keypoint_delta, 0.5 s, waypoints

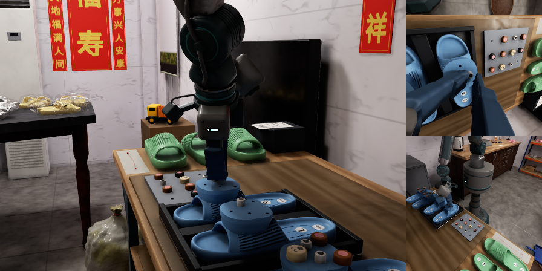R 25 213 694, 4 92 40, 9 -40 91, 13. Camera 322, 0 22 98, 100 0 0

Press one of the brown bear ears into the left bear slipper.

R433480572546503468527503493
